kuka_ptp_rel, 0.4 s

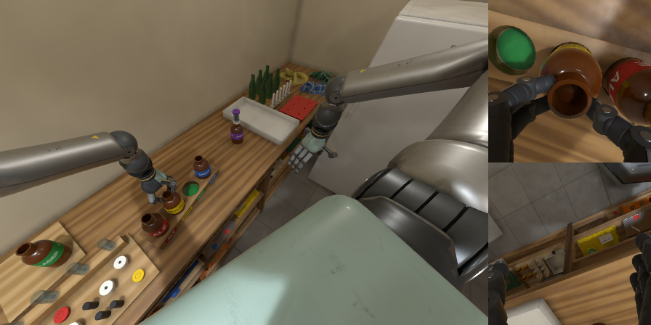R joints -12 111 -15 118 -57 6 29, 361 -503 1097, 0 -1 -100, 0 100 -1, 126, tips 0 -75 145, 23 74 147, 0 74 147, -23 74 147. L joints 95 13 -122 80 -59 10 110, 567 72 1016, -1 -3 -100, -65 76 -1, 28, tips 0 23 144, 23 -23 146, 0 -23 146, -23 -78 145. Torso joints 934. Base. Camera 120 -42 1653, 52 -32 -79, -52 -85 0

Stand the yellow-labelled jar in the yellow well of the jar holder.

R: PTP_REL {A1 -0.14, A2 -0.03, A3 0.13, A4 -0.09, A5 -0.02, A6 0.02, A7 -0.03}
L: PTP_REL {A1 -0.19, A2 -0.03, A3 -0.03, A4 -0.08, A5 0.08, A6 -0.12, A7 -0.04}
L: GRIP(30.1)
L: SET_thumb({thumb_x 0.0, thumb_y 41.8, thumb_z 24.6})
L: SET_index({index_x 0.0, index_y -37.9, index_z 18.9})
L: SET_middle({middle_x 0.0, middle_y -36.0, middle_z 16.9})
